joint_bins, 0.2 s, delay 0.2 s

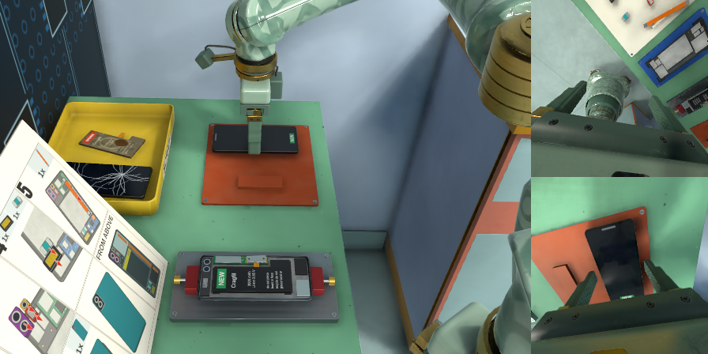R joints 96 123 -101 108 114 -87 44, 206 -618 33, 0 1 -100, -57 -82 -1, 83. L joints 113 7 -88 102 138 -111 131, 410 -37 180, 0 0 -100, 0 -100 0, 110. Torso joints 238. Base. Camera 648 -7 612, -45 -58 -67, -81 58 4

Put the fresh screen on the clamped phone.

128 127 127 128 127 129 128 193 128 128 128 128 128 128 128 255 128 128 128 128
